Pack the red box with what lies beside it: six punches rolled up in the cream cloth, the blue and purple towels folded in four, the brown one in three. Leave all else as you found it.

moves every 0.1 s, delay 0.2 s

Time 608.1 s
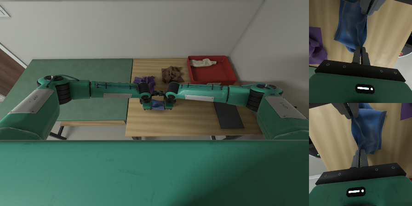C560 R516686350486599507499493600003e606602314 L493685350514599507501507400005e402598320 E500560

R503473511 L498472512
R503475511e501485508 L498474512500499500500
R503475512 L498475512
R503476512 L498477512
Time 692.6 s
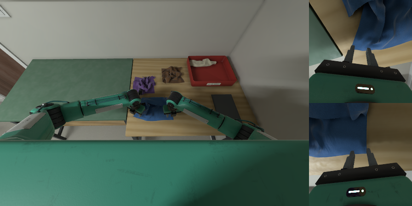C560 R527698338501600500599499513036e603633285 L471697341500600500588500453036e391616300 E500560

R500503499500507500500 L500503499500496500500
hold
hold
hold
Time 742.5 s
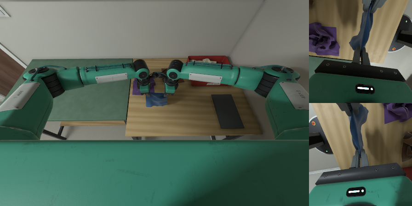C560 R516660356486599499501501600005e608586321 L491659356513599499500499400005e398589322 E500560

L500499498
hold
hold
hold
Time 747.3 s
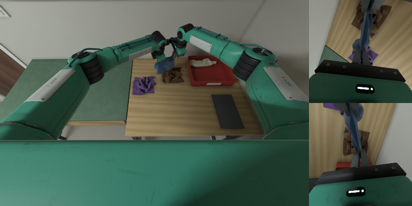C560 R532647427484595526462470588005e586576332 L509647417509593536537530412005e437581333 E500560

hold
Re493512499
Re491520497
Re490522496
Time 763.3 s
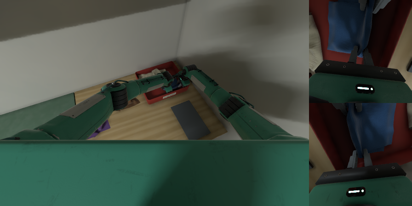C560 R548698406485596522462474589018e587619310 L525698397510594532538526411018e457607320 E500560

R500495497e502496503 L500495497
R500495497500500500500 L500495496
R500494497 L500494496
R500494496 L500493496e501496504
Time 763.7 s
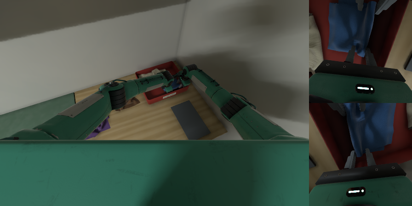C560 R548697405486597522462474589030e589619310 L525696396511594532538526411030e455607320 E500560

R501493496 L500493497
R500493497 L500493497
R500494497 L500494496
R499494497 L500493496
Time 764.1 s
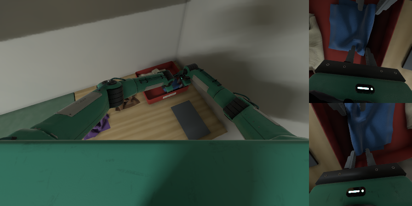C560 R549695404485596522462474589030e591618309 L525694395511594532538526411030e453605322 E500560

R500493496 L500493496
R501493496 L500493497
R501493496 L500494497
R500494496 L500494496
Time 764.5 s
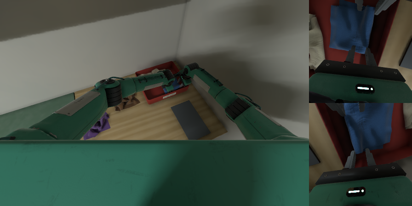C560 R549693404485596522462474589030e593618308 L526692394511594532538526411030e451605322 E500560

R500494497 L500493496
R500493497 L500493496
R500493497 L500494497
R500494496 L500494497
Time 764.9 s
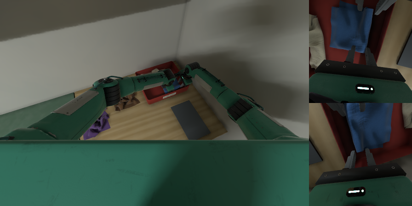C560 R549690403485596522462474589030e595618307 L526689393511594532538526411030e450604323 E500560

R500494497 L499493497
R499493497 L498493497
R498492498 L498493497
R498493498 L499493497
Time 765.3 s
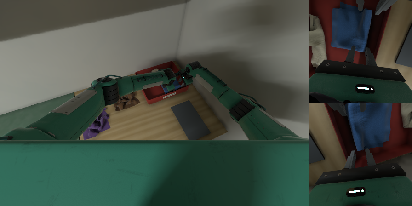C560 R550688402485596522462474589030e597618307 L527687392511594532538526411030e448603324 E500560

R499493498 L500493497
R499493497 L499493498
R499493497 L498493498
R498493497 L498493498
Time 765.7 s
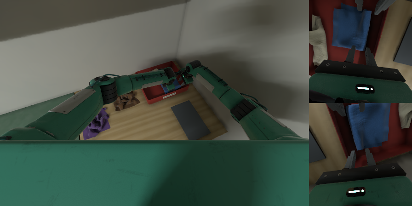C560 R549686401485596522462474589030e598617306 L527685391511594532538526411030e447603324 E500560

R498493499 L498494499
R498493500 L497494499
R497494500 L497493499
R497494499 L497493500
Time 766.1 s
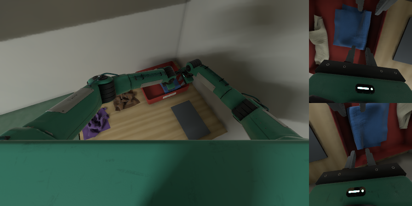C560 R549683401485596522462474589030e599617306 L526682391511594532538526411030e445602325 E500560

R497493499 L498494500
R498493499 L497494499
R497494500 L497493499
R496494500 L496494500
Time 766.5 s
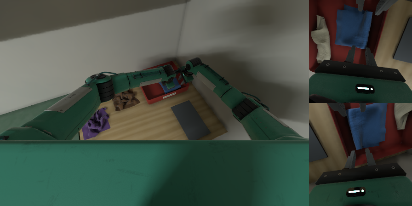C560 R548681401485596522462474589030e599616307 L525680391511594532538526411030e444601325 E500560

R495494500 L496494500
R496494500 L495494500
R496493500 L496494500
R496493500 L496494500
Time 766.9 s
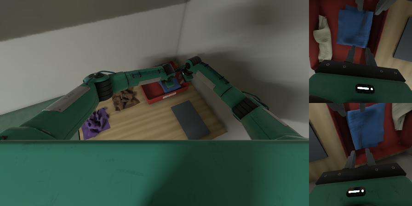C560 R547679401485596522462474589030e599616307 L524678392511594532538526411030e442600326 E500560

R496494501 L496494500
R496494501 L496494501e499495502
R495494500 L495494501
R495495500 L495494500
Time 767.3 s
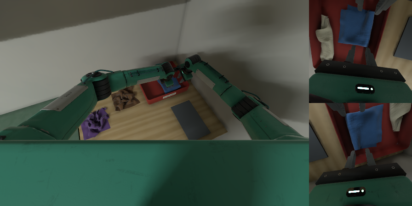C560 R546677402485596522462474589030e598615308 L523676392511594532538526411030e440599327 E500560

R495495500 L495495500
R495495500 L495495500
R495495500 L495495500
R495495500 L495495500
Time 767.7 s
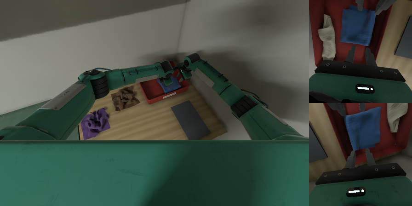C560 R544675403485596522462474589030e598615309 L521674393511594532538526411030e438598327 E500560

R495495501 L495495501
R495495501 L495495501
R495495501 L495495501
R495495500 L495495500
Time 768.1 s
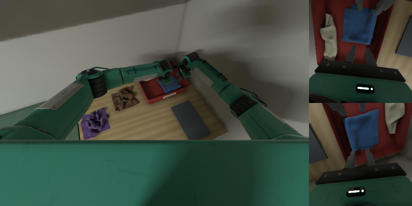C560 R543674403485596522462474589030e597614310 L520673393511594532538526411030e436597328 E500560

R495495500 L495496500
R495495501 L495496501
R494496501 L494496501
R494496501 L494496501
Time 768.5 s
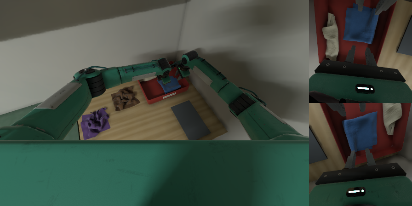C560 R541672404485596522462474589030e595614311 L518671394511594532538526411030e435596328 E500560

R494496500 L494496500
R495496500 L495496500
R495496501 L495496500
R495495501 L495496501
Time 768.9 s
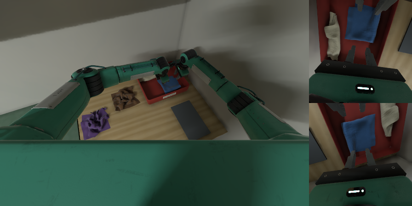C560 R539671405485596522462474589030e594613312 L516670395511594532538526411030e433595328 E500560

R495496501 L495496501
R495496501 L494496501
R495496501 L494496500
R494496500 L494497501
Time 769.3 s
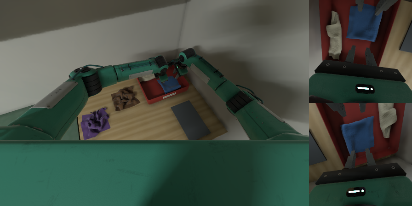C560 R537669405485596522462474589030e592612313 L514669396511594532538526411030e431595328 E500560

R494496500 L495497501
R496497500 L496497501
R498498500 L497497499
hold
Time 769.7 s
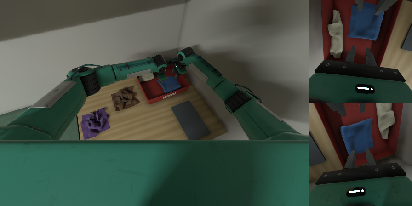C560 R534668406485596522462474589030e591612314 L512667397511594532538526411030e429594329 E500560

hold
L500499499
B498501503
B489506514
B477512529
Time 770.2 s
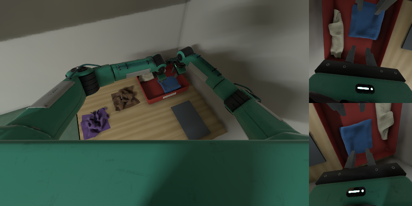C560 R534668407485596522462474589030e590612315 L511667397511594532538526411030e429594329 E500560

B465518544
B455523557
B447526566
B444527569
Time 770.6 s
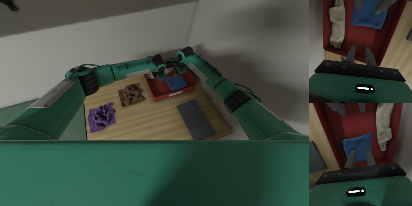C561 R533669405484596521462474589030e586612312 L510668395510594532538525411030e423594323 E500560

B446526568
B450524563
B458520554
B468516541
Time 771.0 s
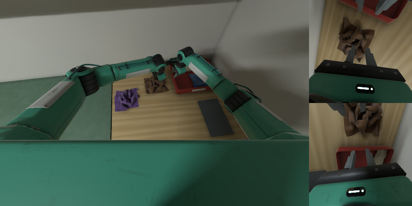C560 R535668406485596522462474589030e592612315 L511667397511594532538526411030e430594329 E500560

B481511526
B493504510
hold
L503501501500500501500
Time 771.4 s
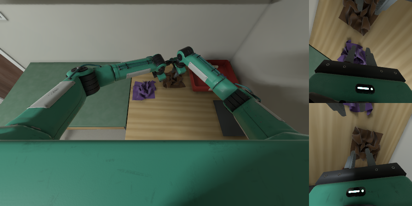C560 R535668408486596522462474589030e592612316 L512667398511594532538526411030e431594330 E500560

hold
hold
hold
hold
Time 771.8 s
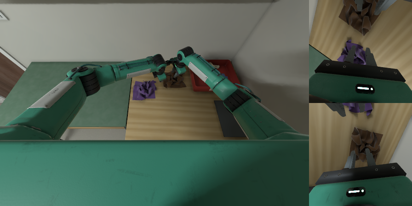C560 R534669406485597521462474589030e589612314 L511668397510594532538526411030e428594328 E500560

hold
hold
hold
R496498494500505500500 L493498497499497499500
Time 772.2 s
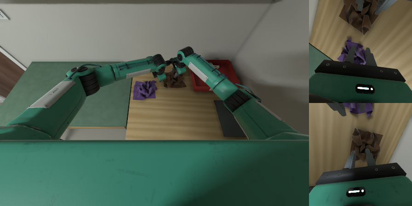C560 R534668407485596522462474589030e591612315 L511667397511594532538526411030e429594329 E500560

R493498491499510500500 L487498495498494499500
R491499489498512501500 L484498495498492499500
R490499489498512501500 L483498495497492499500
R490499489498513501500 L483499495497491499500
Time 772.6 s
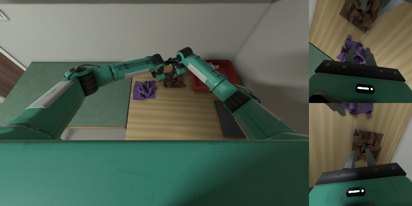C560 R533668405486597522468475591030e590613314 L509667396510595531542524413030e427594328 E500560

R489499488498514501500 L482499495497491499500
R489500488498514501500 L482499494497491498500
R488500488498514501500 L481499494497490498500
R488500488498515500500 L480500494496490499500
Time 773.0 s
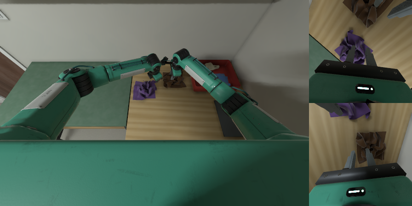C560 R529668401489597521487477597030e588616312 L502667395508596528553520418030e421595327 E500560

R488502488498515500500 L480499494496490499500
R487503488497516501500 L480499494496489498500
R487502488497516501500 L480500493496489498503e487500497
R487503488498517501500 L479501492496489499500e487500496
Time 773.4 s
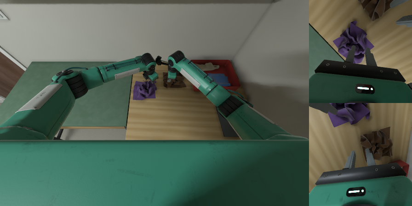C560 R524669396493598520509480598030e585619311 L494667392506597524565514426030e415596325 E500560

R486504488498517501503 L479501493497489499500e487501495
R487505488498517501500 L480502493497489498500
R486505489497517501500 L479503493496489498500
R487506490497517501500 L479503492496489498500
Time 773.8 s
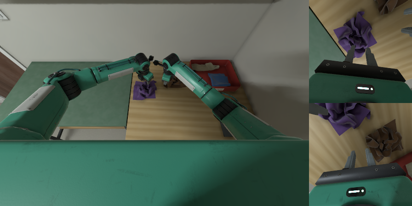C560 R518671391496598518533484593033e580622309 L485667390505598520577509437033e409596323 E500560

R486507491498517501500 L479504493496489499500
R486508491498517501500 L480505492496489499500
R486508491498517501500 L481505492496489498500
R487510492497517501500 L482505492496489498500
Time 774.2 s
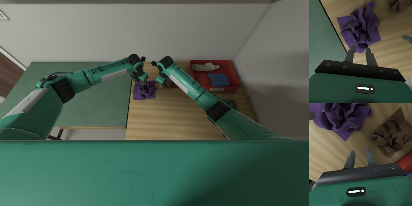C560 R513673388499599515553488584033e573625308 L477669388505599516586504448033e403598320 E500560

R488510493497517501500 L481506492496489499500
R488511494498517502500 L483508492497490499500
R489511494498517501500 L484508492497490498500
R489512494498516501500 L485508492496490498500
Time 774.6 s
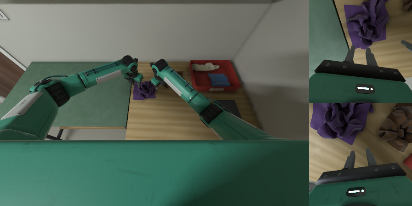C560 R507678384501599511575492566033e565627306 L468672384505599510594498465033e397600317 E500560

R490512495498516501500 L485509492496490499503e494502495
R491513496498516501500 L486510492497490499500
R491512497498516501503 L488510492497491499500
R493513497498515501500 L490511493497491499500
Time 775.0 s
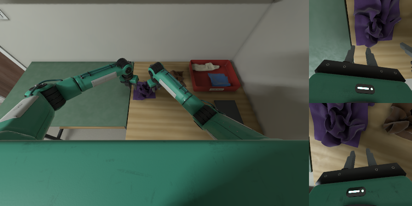C560 R502683382501600507589495545033e559629305 L461676381507600505598495479036e393602313 E500560

R493513497498514501500 L491511493497492499500
R495513498498514501500 L492510493498492499500
R495512499498514501500 L494509494498493499500
R497511499499514501500 L497505496
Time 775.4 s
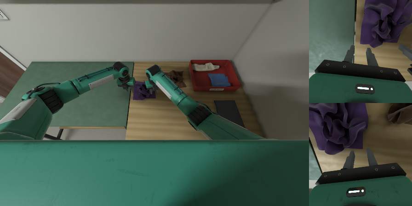C560 R499690382502600503597498524036e552629304 L456681379508600501599492493036e391604310 E500560

R497511499499512501500 L500501498
R498511499499508501500 L501499499500499500500
R499509499499505501500
R500505499
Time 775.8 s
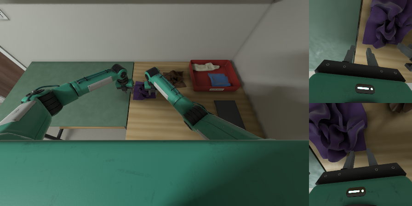C560 R497695381501600501600499504036e547628304 L454684377509600500600491499036e390605309 E500560

hold
R501499499
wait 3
L501498499
L502498499
hold
hold
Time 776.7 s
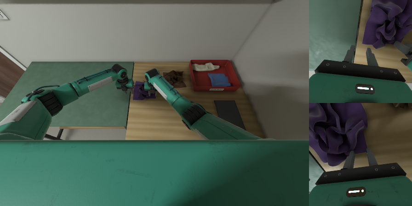C560 R496698382500600500600500500036e545627304 L454684377509600500600491500036e390605309 E500560

hold
R500504497501500500497
R499508496
R499511495500500500500
R499509496
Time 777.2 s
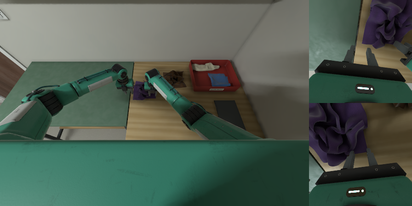C560 R496699381500600500600500500035e545627304 L455684377509600500600491500036e390605309 E500560

R499506497
hold
hold
R501498499
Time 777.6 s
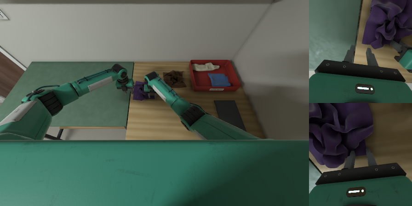C560 R495703380500600500600500500033e544628303 L455684377509600500600491500036e390605309 E500560

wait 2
R501500499
R501501499
R501502499
R501502499
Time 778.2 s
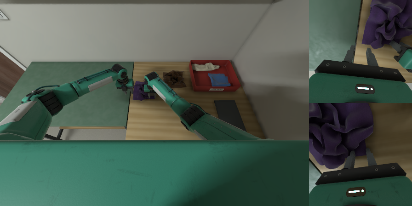C560 R495703380500600500600500500033e544627303 L455684377509600500600491500036e390605309 E500560

hold
R501502499500500500494
hold
hold
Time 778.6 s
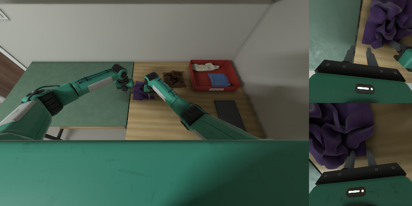C560 R495704381500600500600500500033e544627304 L455684378509600500600491500036e390605309 E500560

hold
R502502498500500499494
hold
R502502498500500499495
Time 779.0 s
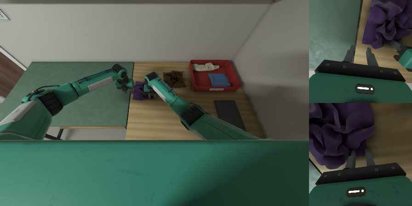C560 R495704381499600500600501500027e544627304 L455684378509600500600491500036e390605309 E500560

hold
R502502498499501500494
hold
R503503498500500499497
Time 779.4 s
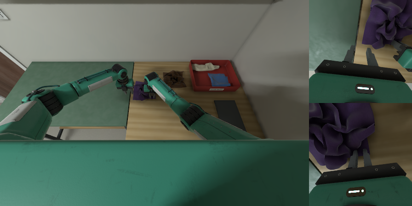C560 R495704381500600501600500500011e544627304 L455684378509600500600491500036e390605309 E500560

hold
R503502498500500500495
hold
hold
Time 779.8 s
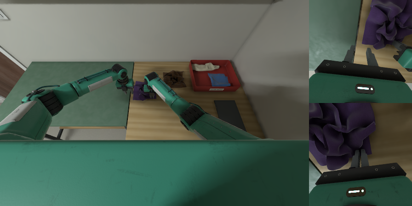C560 R495704381500600501600500500000e544627304 L455684378509600500600491500036e390605309 E500560

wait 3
R502500498
R502502498
R502502498
R502501498
R502499498
hold
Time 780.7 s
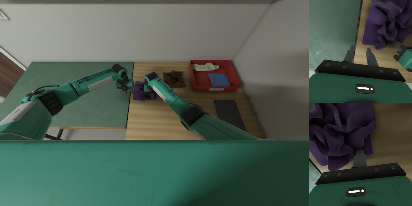C560 R495704381499600501600501500000e544627303 L455684378509600500600491500036e390605309 E500560

hold
R501498498
hold
R501499499
hold
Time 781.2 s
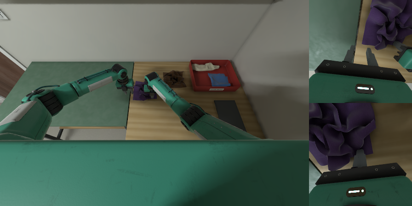C560 R495703380500600500600500500000e544628303 L455684377509600500600491500036e390605309 E500560

hold
R501496499500500501500
R501494499500500502510
R502495499
hold
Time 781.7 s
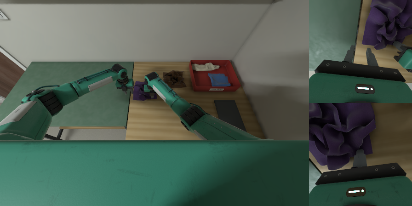C560 R495703380500600500600500500000e544628303 L455684377509600500600491500036e390605309 E500560

hold
R501500499500500500509
hold
R502499499500500500509
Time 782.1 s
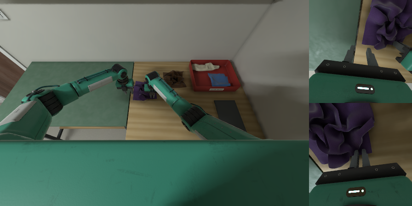C560 R495702380498600500600502500010e545628303 L455684377509600500600491500036e390605309 E500560

hold
R502498499500500500509
R502498499
R502499499
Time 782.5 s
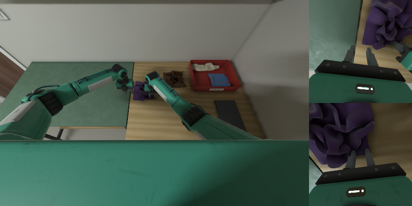C560 R495702380498600500600502500028e545628303 L455684377509600500600491500036e390605309 E500560

hold
hold
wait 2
R500500497
R499501495
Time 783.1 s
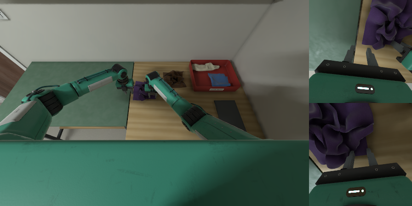C560 R496702380498600500600502500037e545628303 L455684377509600500600491500036e390605309 E500560

R498502494
R498502494
hold
hold
